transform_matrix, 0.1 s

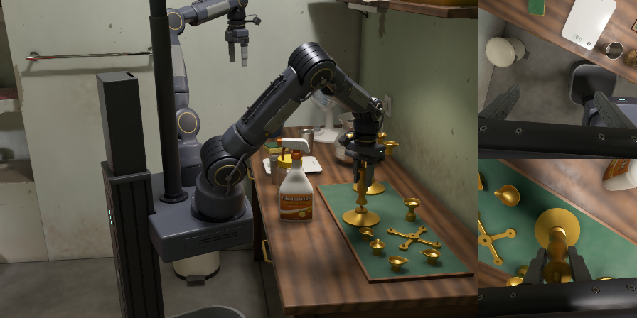R 498 -222 143, 0 0 -100, -28 96 0, 32. L 372 416 430, 0 0 -100, 0 -100 0, 110. Base. Camera -373 -1369 727, 36 87 -34, 92 -39 -3
right matrix: -0.960 -0.279 -0.004 0.498 -0.279 0.960 0.002 -0.222 0.003 0.003 -1.000 0.143; gripper: 0.032
left matrix: 1.000 0.000 -0.002 0.372 0.000 -1.000 -0.001 0.416 -0.002 0.001 -1.000 0.430; gripper: 0.110
base: 0.000 0.000 0.000

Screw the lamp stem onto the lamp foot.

right matrix: -0.961 -0.277 -0.003 0.497 -0.277 0.961 0.002 -0.222 0.003 0.003 -1.000 0.140; gripper: 0.000
left matrix: 1.000 0.000 -0.001 0.372 0.000 -1.000 -0.001 0.416 -0.001 0.001 -1.000 0.430
